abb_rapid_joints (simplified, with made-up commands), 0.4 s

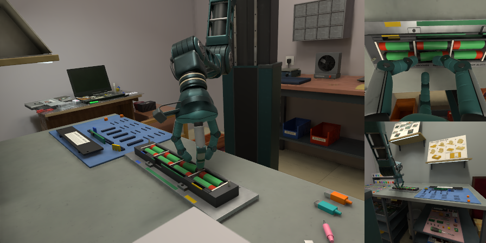R joints -18 18 88 18 -70 153, 513 171 907, 0 0 -100, -71 -70 0, 35, tips 0 -26 152, 22 13 153, -22 13 153. Torso joints 778. Base. Camera 943 507 1161, -72 -63 -29, -64 77 -8
MoveAbsJ [-17.7,18.1,88.0,17.9,-70.0,152.6], v10, fine, tool0;
g_MoveTo 34.7;
Set_thumb [0.0,-25.8,152.3];
Set_index [22.2,12.8,152.9];
Set_middle [-22.0,12.7,152.5];
Set_torso [777.5];
Set_base [0.0,0.0,0.0];

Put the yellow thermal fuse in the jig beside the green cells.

MoveAbsJ [-17.4,17.8,88.6,18.0,-70.3,152.5], v10, fine, tool0;
g_MoveTo 34.8;
Set_thumb [0.0,-26.3,152.8];
Set_index [22.2,12.8,153.0];
Set_middle [-22.4,12.8,152.6];
